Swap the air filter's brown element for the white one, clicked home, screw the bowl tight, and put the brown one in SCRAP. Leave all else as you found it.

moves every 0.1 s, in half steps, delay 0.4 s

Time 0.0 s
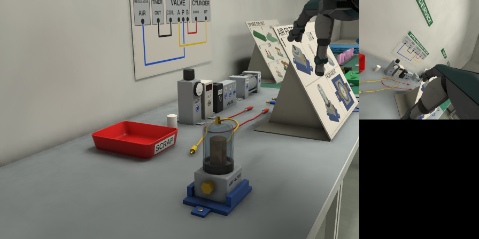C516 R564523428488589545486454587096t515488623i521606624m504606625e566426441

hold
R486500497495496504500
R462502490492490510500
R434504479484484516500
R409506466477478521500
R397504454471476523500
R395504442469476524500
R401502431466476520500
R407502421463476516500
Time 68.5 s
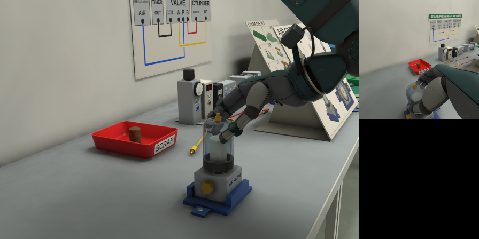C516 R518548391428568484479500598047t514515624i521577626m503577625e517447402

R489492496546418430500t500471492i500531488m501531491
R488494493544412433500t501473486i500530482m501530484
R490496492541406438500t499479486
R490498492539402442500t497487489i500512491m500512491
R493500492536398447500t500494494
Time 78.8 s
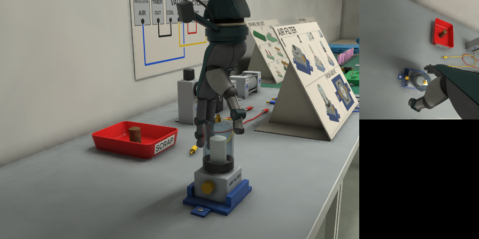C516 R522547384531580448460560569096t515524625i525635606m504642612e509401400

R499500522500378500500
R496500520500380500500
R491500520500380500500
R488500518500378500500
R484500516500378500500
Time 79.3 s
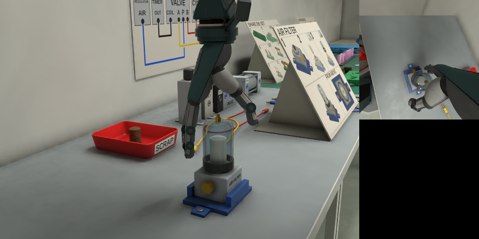C516 R525547391560580502420560497096t515524625i525635606m504642612e509400399

R481500510500380500500
R478500506500380500500
R478498502500380500500
R479498497500378500500
R481500494500380500500
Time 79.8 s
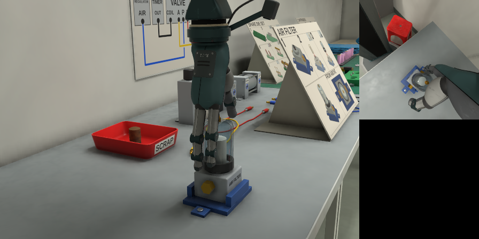C516 R521547398527580554465560428096t515524625i525635606m504642612e507400396

R483500490500386500500
R487500490500406500500
R491500491500430500500
R496500495500462500500
hold
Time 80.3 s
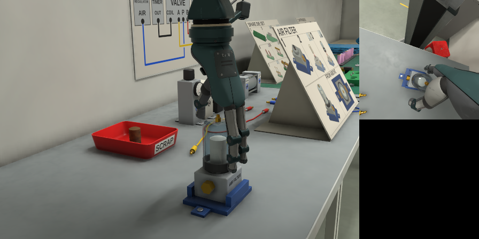C516 R513547397466580549545560434096t515524625i525635606m504642612e505400392

hold
R500500500500500500500
hold
hold
Rt501482500i499494506m500491506
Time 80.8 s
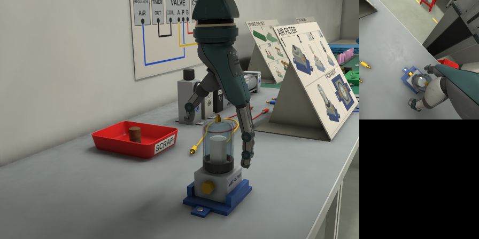C516 R511547395449580531569560459096t515524625i525635606m504642612e505400392

Rt500488500i498492506m500481511
Rt500507500i498492506m500481511
Rt501530498i498492506m500484507
Rt502533496i499493505m500489503
Rt504533492i499493505m500490503
Ri499489506m500486504
Rt503516494i499490506m500482505
Rt502517493i499489506m501480506
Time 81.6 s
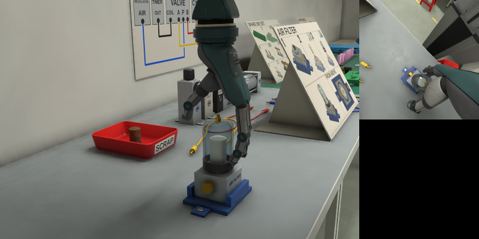C516 R511547395449580531569560459085t515526626i523627613m504624622e505400392

Rt503520490i499489505
Rt503525486i499486506
Rt503529483i499487506
R499500502501504503500t502528483i499488506
R503500504501526503500t500527483m502480505
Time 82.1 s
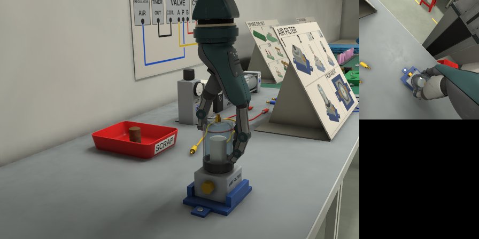C516 R511547395449581531569559458056t518549623i522618618m503621623e505400392

R505500507501552503500
R509500509503582504500
R513500510503604504500
R517500507503618504500
R519500504503622504500
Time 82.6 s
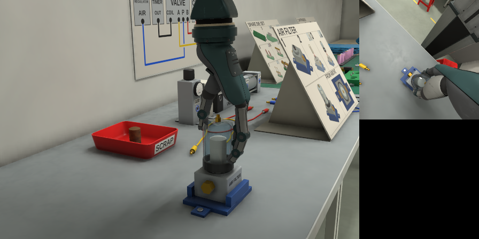C516 R511547395452581534566559454055t518550622i522619618m503622623e505400392

R519500499503622504500
R518502496502622501500
R516502493502622501500
R513500489502622501500t503527483
R510502487502622501500t502528483
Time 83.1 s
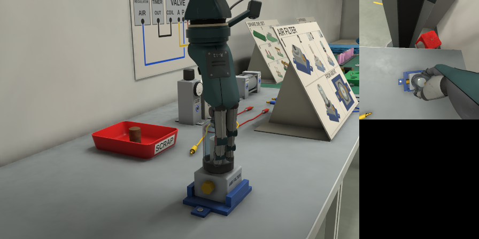C516 R517547398497580560506560420056t517550622i523619618m503622623e506400393

R507502483502622501500t501528483
R504500481500624500500t499528482
R498500483500624500500t498529482
R495500484498622499500t497529482
R490500485498622499500
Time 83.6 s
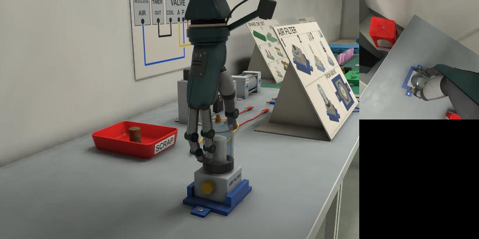C516 R524547394551580532433561457056t518549622i524619618m503622623e507400396

R486500488497624496500
R484500491497624496500
R484500496497622496500
R484500500497622496500
R484500505497624496500
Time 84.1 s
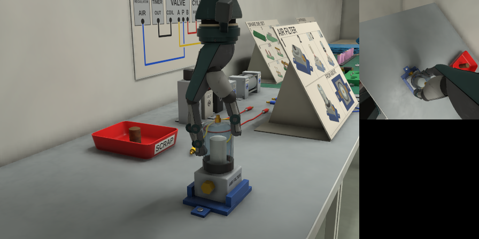C516 R523547387552581472429559539056t514549622i524618619m504622623e508401399

R484500507497624496500
R485500510497622498500
R489500512498622499500
R492500514499622497500
R493500517499622497500
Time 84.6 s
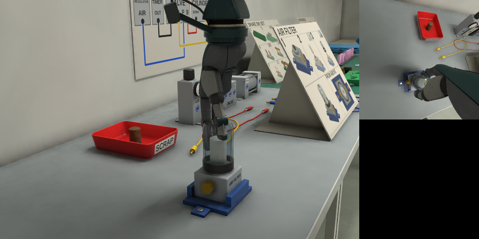C516 R516547383499580440500560580056t512548623i524616620m504621623e508401399

R497500517498620499500
R502500517500616500500
R504500514502596501500
R504500509502570501500
R503500504501538503500
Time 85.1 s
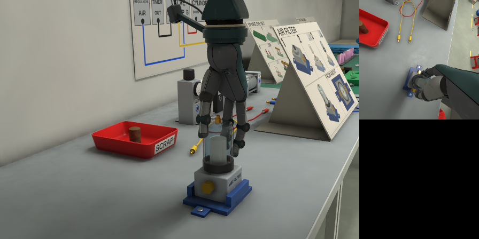C516 R510547388447580472571560537056t511548622i524617619m504622622e506401395

hold
R501500498503504504500
hold
hold
Rt503505499i500504498m500508497
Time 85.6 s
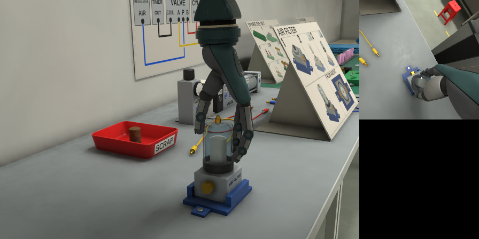C516 R510548393443581514579558480056t510549622i524617619m504622623e505401393

Rt503472505i502509495m500519489
Rt507471505m500519489
Rt507473504i502507495m500518488
Rt500486500i500507495m500507496
Rt498501499i499507495m500501500
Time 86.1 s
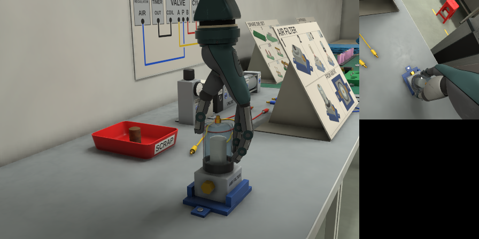C516 R510548393443581515578559479059t511548622i524619618m504625622e505401393

Rt497507498i499507495
Rt499508498i500507494m500498502
Rt500504499i500505495
Rt500501500i500504496
Ri500505496
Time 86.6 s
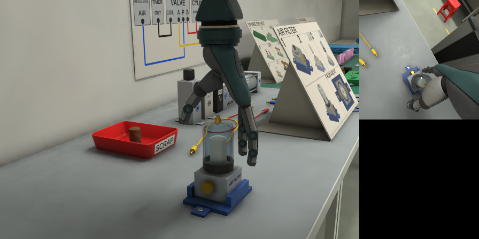C516 R510548393442580515577560479096t515521626i525629612m504644611e505401393

Rt500499500
Rt500497500
Ri500501498
R499498497500486500500t500497500
R499498493500462500500i500501499
R500500488500432500500t499498500i500503497
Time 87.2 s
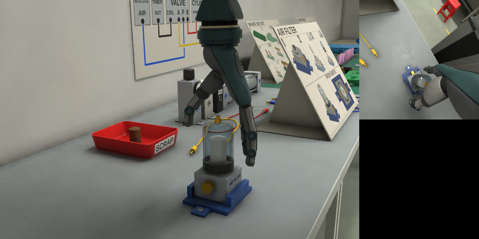C516 R510548393442580515577560479096t514526625i525634607m504643612e505401393

R503500483500404500500
R505500482500388500500
R508500482500382500500
R511500484500380500500t500499501
R517500486500378500500
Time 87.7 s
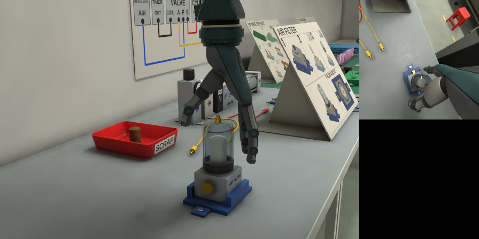C516 R510548391440580500580560500096t514523625i525633608m504643612e505401393

R519500490500378500500t500498501
R520500493500380500500t500496501
R520500497500378500500t499494501
R521500503500378500500t499493500
R520500509500380500500t499494500
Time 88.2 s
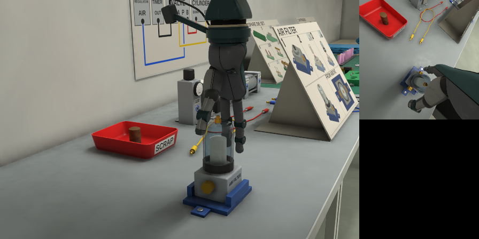C516 R514548385469580448541560568096t513521626i525633608m504643612e507401397

R518498512500380500500
R515498515500378500500
R511500517500378500500
R507500520500380500500
R504500521500380500500
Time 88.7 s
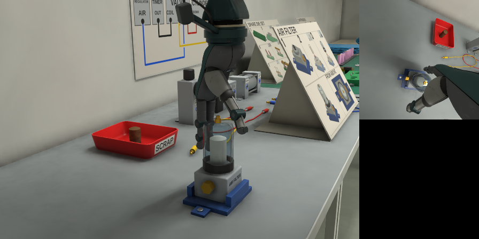C516 R521548385531580448460560569096t513513627i525633608m504643612e509401400

R499500522500378500500t500501500
R493500521500378500500
R489500519500378500500
R487500516500380500500
R484500512500380500500
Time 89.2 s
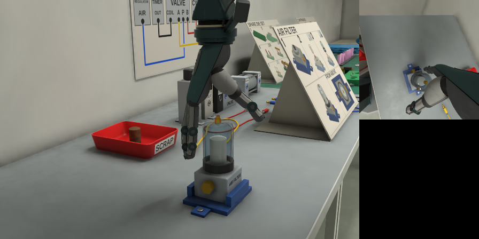C516 R525547391560580502420560497096t512511627i525633608m504643612e508400399

R480500507500378500500
R479500504500378500500
R478500502500380500500
R480500496500382500500
R480500491500382500500
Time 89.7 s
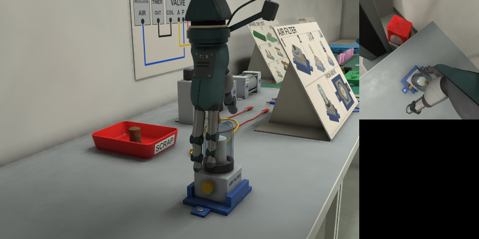C516 R521548398527580554464560429096t512512627i525633608m504643612e507400395

R484498489500394500500
R490498490500416500500
R495500493500448500500
R497500496500476500500
R498500499
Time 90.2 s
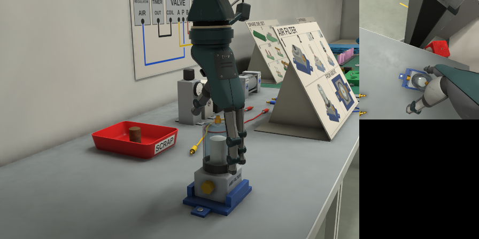C516 R513548397466580550545560434096t512512627i525634608m504643612e505401392

hold
hold
Rt502491499i498488509m500488508
Rt500494499i498486510m500482512
Rt500512501i498486509m500483510
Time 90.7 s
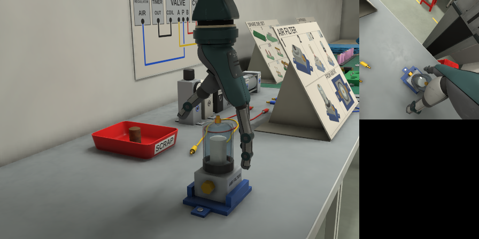C516 R511548395449580531569560459096t512512627i525634608m504643612e505401392

Rt502533499i498487507m500488505
Rt504539496i500498501m500493502
Rt505533493i499492504m500492502
Rt504522493i499492504m500490503
Rt503516493i498492504m500488503
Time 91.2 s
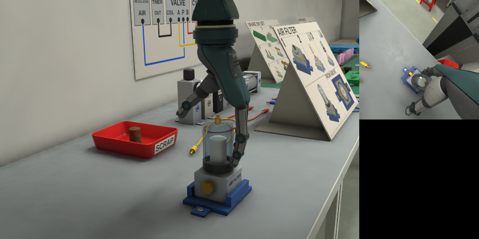C516 R511548395449580531569560458094t513514627i523620617m504626623e505401392

Rt504518490m500486504
Rt505523486m501486504
Rt505528481i499492504
Rt505531476
R502500501501504503500t504531476
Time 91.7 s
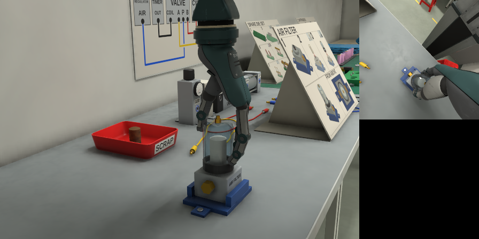C516 R511548395449581531569559458057t518548623i522619618m503622623e505401392

R507500504501526503500t503531475
R512500507501552503500
R517500510503584504500
R522500510503608504500
R524500506503622504500
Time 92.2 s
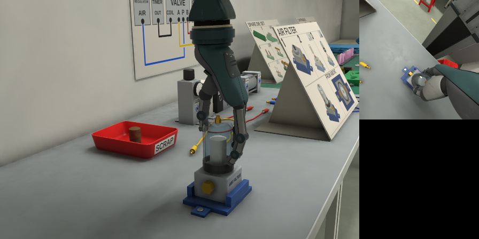C516 R510548395451581532568559456055t521553620i521622616m502624622e505401392

R528500504501624503500
R529500498502624501500
R527500492502624501500
R526500487502624501500
R521500482500624500500
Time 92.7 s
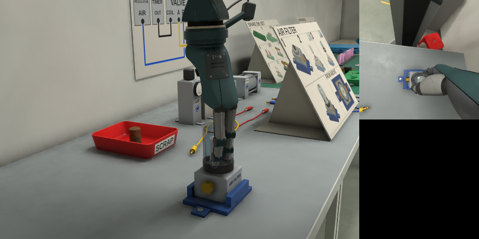C516 R515548399492580559513560421053t530555618i519623615m501623622e505400393

R517500477500624500500
R511500476498624499500
R505498475499626497500
R498498474499626497500
R493498476499624497500
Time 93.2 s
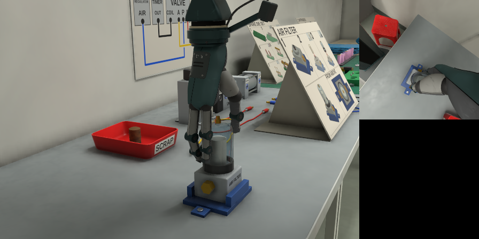C516 R523548396548580536435560453053t532555618i519623616m501621623e507401397

R487498479499624497500
R482498483499624497500
R477498487499624497500
R474498493498624499500
R471498498498624499500
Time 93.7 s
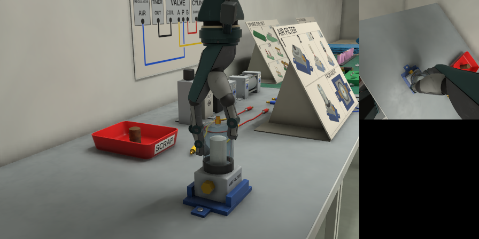C516 R525548388553580473428560536053t532554618i518622616m501621623e509401400

R472498505498624499500
R472498509498624499500
R475498516500626500500
R478498520502622501500
R484498521502608501500
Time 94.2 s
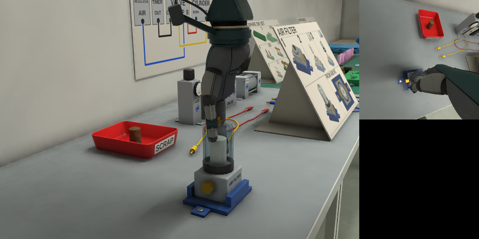C516 R518548383501580440499560580052t533554618i518622616m500621623e508402399

R490498522501594503500
R495498520501576503500
R499498518503564504500
R502498517503556504500
R504498514501556503500
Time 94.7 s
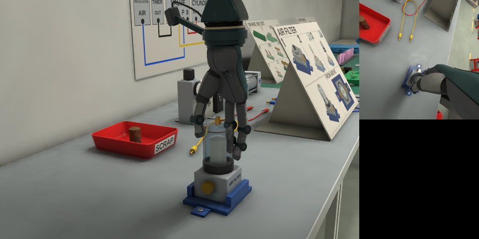C516 R511548386450581468569559542053t530553618i519622616m501621623e506402394

R504498509501554503500
R506498506503548504500
R506500501503532504500
hold
hold
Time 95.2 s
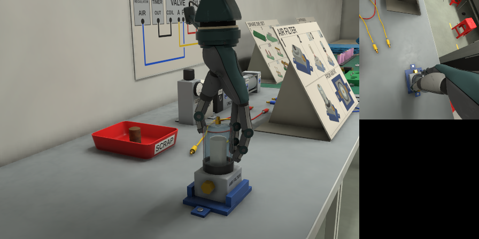C516 R509548392441581498581559501049t531558615i524620618m504625621e505401393

hold
R507500495501516503500
R506500497501524503500
R506500497501522503500
hold
